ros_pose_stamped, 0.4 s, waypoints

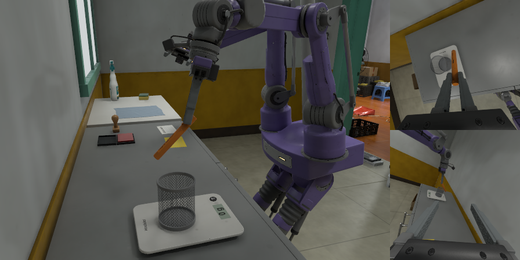R 445 -76 1179, 39 91 -12, 87 -32 37, 80. L 527 425 1073, 28 13 -95, -18 -97 -18, 15. Camera 681 1048 1246, -25 -92 -30, -96 26 0
right_pose: {position: {x: 0.4451, y: -0.0757, z: 1.1790}, orientation: {x: -0.534, y: -0.525, z: -0.612, w: 0.255}}
right_gripper: {position: 0.0800}
left_pose: {position: {x: 0.5273, y: 0.4247, z: 1.0732}, orientation: {x: -0.982, y: 0.101, z: -0.135, w: 0.079}}
left_gripper: {position: 0.0150}

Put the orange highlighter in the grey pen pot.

right_pose: {position: {x: 0.4452, y: -0.0757, z: 1.1790}, orientation: {x: -0.534, y: -0.525, z: -0.612, w: 0.255}}
left_pose: {position: {x: 0.5109, y: 0.4954, z: 1.0914}, orientation: {x: -0.987, y: 0.114, z: -0.033, w: 0.109}}
left_gripper: {position: 0.0000}
